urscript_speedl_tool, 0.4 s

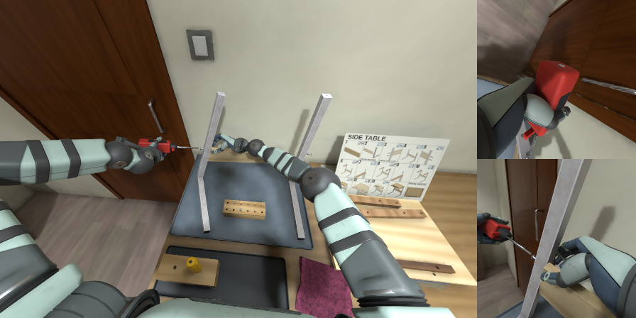R -115 486 506, -83 54 -12, -35 -35 87, 29, tips 12 17 105, 18 60 106, 4 56 105, -11 57 102. L -312 434 487, 13 -2 99, 37 -93 -7, 10, tips 18 -26 101, 18 -51 104, 3 -46 101, -10 -53 101. Base. Head 6 48. Camera 700, 0 74 67, 100 0 0

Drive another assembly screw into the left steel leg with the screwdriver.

speedl(in_tool([0.000, 0.000, 0.000, 0.00, 0.00, 0.00]), a=5) # right
rq_move(211) # right
set_thumb([0.000, 0.000, 0.000]) # right
set_index([0.000, 0.000, 0.000]) # right
set_middle([0.000, 0.000, 0.000]) # right
set_ring([0.000, 0.000, 0.000]) # right
speedl(in_tool([-0.004, -0.004, -0.001, 0.00, 0.00, 0.00]), a=5) # left
rq_move(255) # left
set_thumb([0.000, 0.000, 0.000]) # left
set_index([0.000, 0.000, 0.000]) # left
set_middle([0.000, 0.000, 0.000]) # left
set_ring([0.000, 0.000, 0.000]) # left
set_base([0.000, 0.000, 0.000])
set_head([0.00, 0.00])
